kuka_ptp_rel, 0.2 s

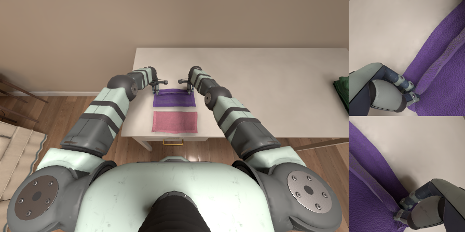R joints 75 -10 17 19 26 -40 -16, 612 -101 827, -43 1 -90, 90 0 -43, 2, tips 14 30 105, 18 43 106, 8 44 105, -10 38 102. L joints 84 -8 8 36 13 -35 -3, 604 117 828, -43 1 -90, -90 0 43, 0, tips 15 -33 104, 19 -45 106, 5 -44 106, -11 -38 102. Torso joints 836. Base. Head 0 66. Camera 116 0 1545, 40 0 -91, 0 -100 0

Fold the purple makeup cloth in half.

R: PTP_REL {A1 2.38, A2 1.68, A3 5.91, A4 5.82, A5 3.05, A6 7.28, A7 -3.84}
R: GRIP(0.0)
R: SET_thumb({thumb_x -2.0, thumb_y -7.8, thumb_z 5.1})
R: SET_index({index_x 1.0, index_y 7.1, index_z 3.5})
R: SET_middle({middle_x -0.5, middle_y 4.3, middle_z 1.7})
R: SET_ring({ring_x -0.5, ring_y 4.7, ring_z 0.6})
L: PTP_REL {A1 1.37, A2 0.31, A3 0.60, A4 3.33, A5 0.03, A6 3.95, A7 0.11}
L: SET_thumb({thumb_x -1.4, thumb_y 8.1, thumb_z 5.0})
L: SET_index({index_x 1.1, index_y -7.4, index_z 3.7})
L: SET_middle({middle_x -0.3, middle_y -4.5, middle_z 1.2})
L: SET_ring({ring_x -0.5, ring_y -5.2, ring_z 1.6})
